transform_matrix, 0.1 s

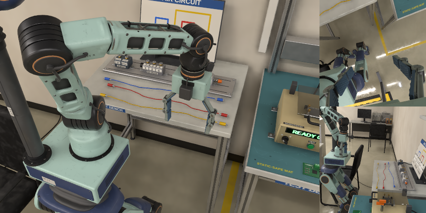R 134 -297 264, -1 2 -100, -4 -100 -2, 118. Camera -519 -489 911, 70 30 -65, 39 -92 -1
matrix: 0.999 -0.036 -0.014 0.134 -0.036 -0.999 0.016 -0.297 -0.014 -0.015 -1.000 0.264; gripper: 0.118

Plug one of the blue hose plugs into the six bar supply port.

matrix: 0.991 -0.124 -0.051 0.163 -0.122 -0.991 0.052 -0.260 -0.057 -0.046 -0.997 0.259; gripper: 0.078
